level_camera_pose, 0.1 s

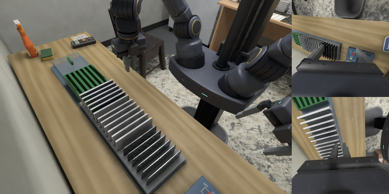R -53 407 538, 0 100 0, 86 0 50, 15. L 297 394 244, -29 89 34, 57 45 -69, 105. Base. Camera 1449, 1 73 68, 100 -2 0
R487602384500600500586500550015 L574599311471589534557545431105 B500500500

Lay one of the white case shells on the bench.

R487606373500600500561500579015 L572598314464583542554555436105
